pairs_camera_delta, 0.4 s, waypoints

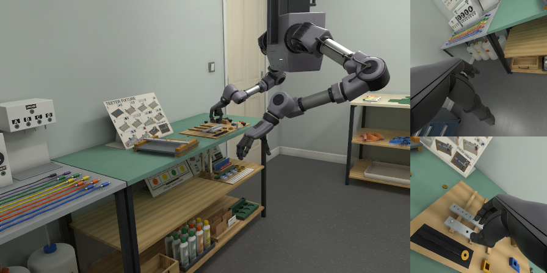R 74 -98 2146, 4 97 26, -81 -12 57, 29, tips 15 25 124, 22 69 125, 5 69 126, -11 40 66, -27 38 60. L 190 68 1298, 4 97 26, 99 -8 15, 96, tips 15 12 123, 26 -105 124, 5 -106 125, -16 -106 122, -40 -102 103. Base. Camera 541, -4 -97 -26

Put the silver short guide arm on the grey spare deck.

R: position x=-2 y=+49 z=+3 rotation rx=-0.1 ry=+0.0 rz=-0.1 grip=-1 thumb thumb_x=+0 thumb_y=+0 thumb_z=+0 index index_x=+0 index_y=-1 index_z=+0 middle middle_x=+0 middle_y=+0 middle_z=+0 ring ring_x=+0 ring_y=+0 ring_z=+1 little little_x=+0 little_y=+0 little_z=+0 | L: position x=+0 y=+0 z=-2 | base forward=+0 left=+0 turn_left=+0.0
